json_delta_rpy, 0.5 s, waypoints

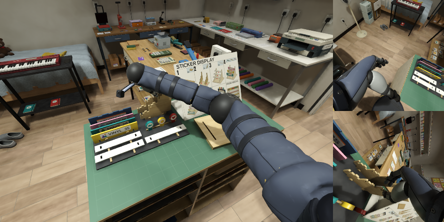R 712 -175 165, 4 -54 -84, 100 8 0, 18, tips 15 29 124, 24 62 126, 6 63 126, -10 40 67, -22 39 59. L 376 333 361, 24 -58 -77, -59 -72 36, 96, tips 15 12 123, 21 -106 124, 4 -106 125, -13 -107 122, -28 -104 102. Base. Head -20 41. Camera 129 -28 573, 71 -25 -66, -34 -94 0

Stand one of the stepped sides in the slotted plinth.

{"right": {"position": {"x": 0.1, "y": -0.3, "z": -1.1}, "grip": 0.16, "thumb": {"thumb_x": 0.0, "thumb_y": 2.0, "thumb_z": 0.0}, "index": {"index_x": 0.3, "index_y": -0.5, "index_z": -0.5}, "middle": {"middle_x": 0.0, "middle_y": -1.0, "middle_z": 0.0}, "ring": {"ring_x": 0.0, "ring_y": 0.0, "ring_z": -0.2}, "little": {"little_x": 1.0, "little_y": 0.0, "little_z": 0.0}}, "left": {"position": {"x": 0.1, "y": 0.0, "z": 0.0}}}
